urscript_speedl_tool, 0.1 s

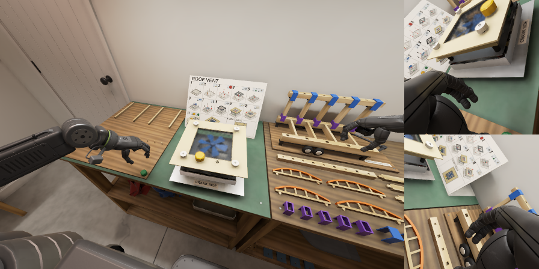R 478 305 293, 2 100 -1, -34 2 94, 40, tips 12 13 104, 20 66 105, 5 66 106, -8 34 56, -18 33 50. L -241 416 318, 1 100 0, -81 1 -59, 43, tips 13 -12 104, 20 -67 106, 5 -67 105, -8 -34 56, -18 -33 49. Base. Camera 540, 0 68 74, 100 0 0

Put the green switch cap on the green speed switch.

speedl(in_tool([0.000, 0.000, 0.000, 0.00, 0.00, 0.00]), a=5) # right
rq_move(130) # right
set_thumb([0.000, 0.000, 0.000]) # right
set_index([0.000, 0.000, 0.000]) # right
set_middle([0.000, 0.000, 0.000]) # right
set_ring([0.000, 0.000, 0.000]) # right
set_little([0.000, 0.000, 0.000]) # right
speedl(in_tool([0.001, -0.001, 0.088, 0.02, -0.02, -0.05]), a=5) # left
rq_move(120) # left
set_thumb([0.000, 0.000, 0.000]) # left
set_index([0.000, 0.000, 0.000]) # left
set_middle([0.000, 0.000, 0.000]) # left
set_ring([0.000, 0.000, 0.000]) # left
set_little([0.000, 0.000, 0.000]) # left
set_base([0.000, 0.000, 0.00])
